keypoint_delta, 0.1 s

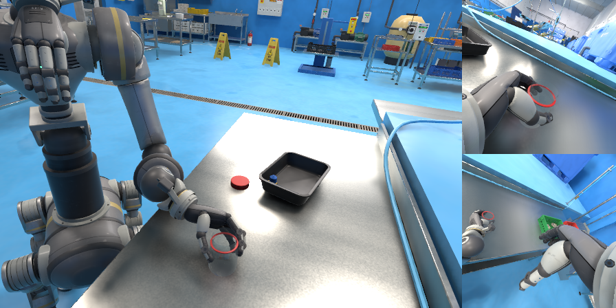R -260 137 440, 0 100 0, 45 0 -90, 81, tips 13 -10 103, 18 89 104, 3 90 105, -11 90 102, -24 88 86. L 16 417 372, 32 43 -85, -94 3 -34, 46, tips 13 -10 104, 17 -67 105, 4 -70 105, -10 -70 102, -23 -65 91. Camera 461, 3 48 88, 100 -7 0

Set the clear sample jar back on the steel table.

R502506494508499505508499505 L500500500513500505487501496t500499500i500500500l500499501
